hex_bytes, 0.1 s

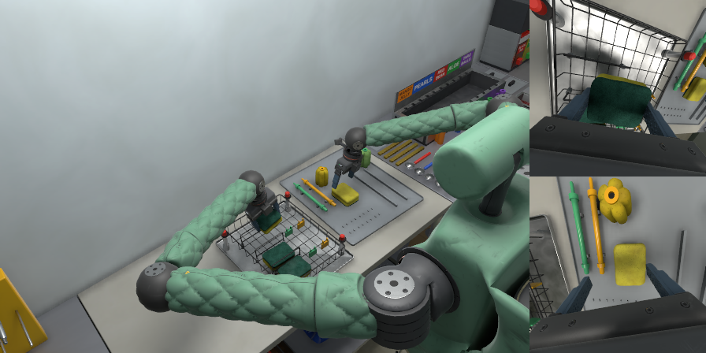R 233 1265 1406, -20 98 2, 70 13 70, 96. L -67 1213 1160, 19 97 16, 76 -25 61, 85. Base. Camera 2171, -4 66 75, 100 6 0

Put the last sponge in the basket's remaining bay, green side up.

7FA84787179479985F2108127978668B97FC8083A6800800800
